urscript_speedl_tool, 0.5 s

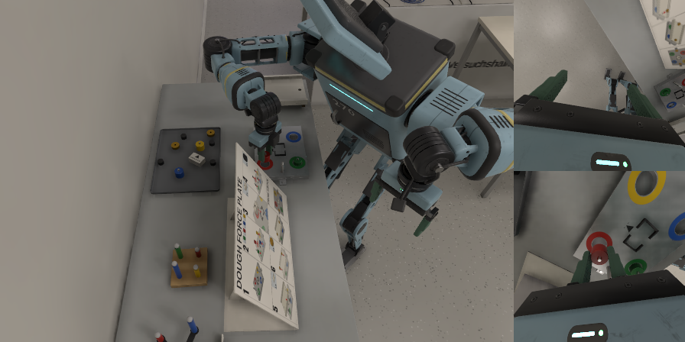R 22 936 838, 1 100 0, 63 0 78, 29. L 311 718 463, 0 100 0, -66 0 75, 110. Base. Camera 1006, -1 77 63, 100 1 0

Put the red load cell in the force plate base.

speedl(in_tool([0.000, 0.000, 0.018, 0.00, 0.00, 0.00]), a=5) # right
rq_move(254) # right
speedl(in_tool([0.000, 0.000, 0.000, 0.00, 0.00, 0.00]), a=5) # left
rq_move(0) # left
set_base([0.000, 0.000, 0.000])
